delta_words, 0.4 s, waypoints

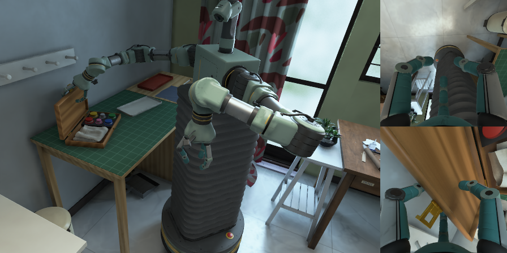R -593 604 1254, -67 74 2, 35 34 -88, 68, tips 0 -42 146, 37 21 146, -36 21 146. L 65 513 651, 0 100 0, -100 0 -5, 48, tips 0 32 146, 28 -16 147, -28 -16 147. Base. Camera 817, 4 51 86, 100 -8 0

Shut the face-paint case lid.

R right 100 down 10 tipright 4 close 1t500500500i500500500m500501500 L left 1 tipaway 0t500500500i500500500m500500500 B500500500
